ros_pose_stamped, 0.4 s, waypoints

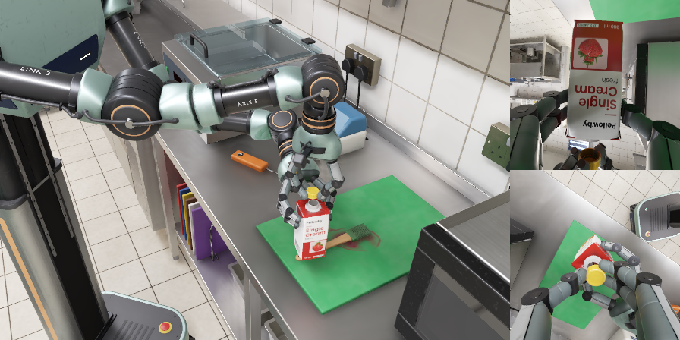R 664 -38 1136, 0 0 -100, -98 17 0, 16, tips 0 -18 145, 12 13 146, -12 17 147. L 666 -33 1066, 46 -82 -34, 87 50 -1, 49, tips 0 32 145, 12 -34 147, -12 -33 146. Camera 769 -733 1706, -24 76 -60, 95 30 -1
right_pose: {position: {x: 0.6644, y: -0.0378, z: 1.1357}, orientation: {x: -0.643, y: 0.766, z: 0.001, w: 0.000}}
right_gripper: {position: 0.0157}
right_thumb: {thumb_x: 0.0000, thumb_y: -0.0181, thumb_z: 0.1453}
right_index: {index_x: 0.0115, index_y: 0.0127, index_z: 0.1461}
right_middle: {middle_x: -0.0115, middle_y: 0.0168, middle_z: 0.1469}
left_pose: {position: {x: 0.6662, y: -0.0328, z: 1.0657}, orientation: {x: 0.410, y: 0.710, z: -0.291, w: 0.494}}
left_gripper: {position: 0.0489}
left_thumb: {thumb_x: 0.0000, thumb_y: 0.0324, thumb_z: 0.1450}
left_index: {index_x: 0.0115, index_y: -0.0337, index_z: 0.1467}
left_middle: {middle_x: -0.0115, middle_y: -0.0334, middle_z: 0.1464}

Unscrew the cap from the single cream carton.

right_pose: {position: {x: 0.6632, y: -0.0385, z: 1.1340}, orientation: {x: -0.636, y: 0.772, z: 0.000, w: 0.004}}
right_gripper: {position: 0.0011}
right_thumb: {thumb_x: 0.0000, thumb_y: 0.0063, thumb_z: 0.1337}
right_index: {index_x: 0.0115, index_y: -0.0032, index_z: 0.1391}
right_middle: {middle_x: -0.0115, middle_y: -0.0038, middle_z: 0.1379}
left_pose: {position: {x: 0.6737, y: 0.0066, z: 1.0622}, orientation: {x: 0.342, y: 0.745, z: -0.242, w: 0.520}}
left_gripper: {position: 0.0340}
left_thumb: {thumb_x: 0.0000, thumb_y: 0.0080, thumb_z: 0.1378}
left_index: {index_x: 0.0115, index_y: -0.0120, index_z: 0.1417}
left_middle: {middle_x: -0.0115, middle_y: -0.0118, middle_z: 0.1407}
